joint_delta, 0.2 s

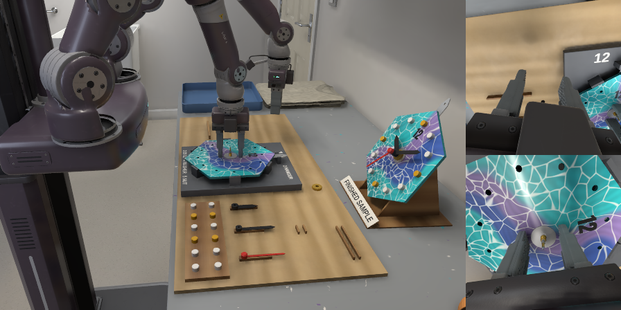R joints -35 30 30 98 1 22 131, 365 25 68, 0 1 -100, 99 -12 0, 44. L joints 0 41 13 83 0 43 -18, 526 192 130, 0 0 -100, -30 -95 0, 51. Torso joints 719. Base. Camera 262 -889 530, 11 88 -46, 99 -12 0

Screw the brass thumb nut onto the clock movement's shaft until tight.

R500494498504500505500500 B500500500
